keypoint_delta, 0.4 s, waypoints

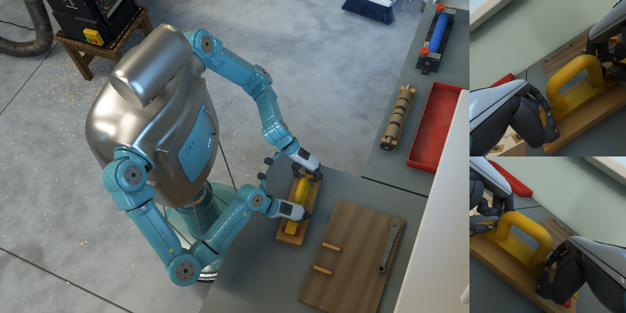R -38 1443 640, 8 99 15, 95 -3 -31, 7, tips 18 30 106, 18 61 108, 6 44 64. L 12 1442 772, -3 98 -18, -95 3 32, 7, tips 17 -30 107, 19 -60 108, 7 -44 65. Base. Camera 1473, -14 84 52, 99 16 0

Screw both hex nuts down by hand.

R511499495475499493484498525t500499500i499503500m500500504 L487499499520500488530499520t500500500i499496499m500500506 B500500500
